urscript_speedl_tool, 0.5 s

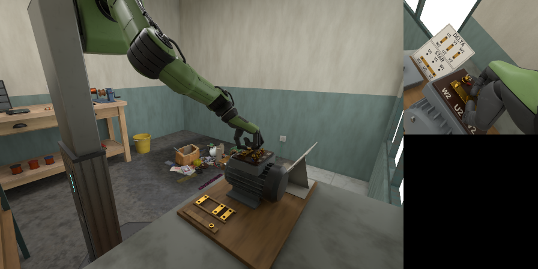R 172 278 626, 9 99 -11, 94 -12 -33, 4, tips 17 33 106, 18 61 108, 6 43 74, -10 40 66. Base. Camera 469, 0 32 95, 100 1 0

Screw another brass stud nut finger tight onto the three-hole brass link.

speedl(in_tool([-0.001, 0.003, 0.002, -0.07, -0.15, -0.84]), a=5)
rq_move(255)
set_thumb([0.002, 0.004, -0.004])
set_index([0.003, -0.009, -0.004])
set_middle([0.000, -0.001, -0.005])
set_ring([0.000, 0.000, -0.006])
set_base([0.000, 0.000, 0.000])
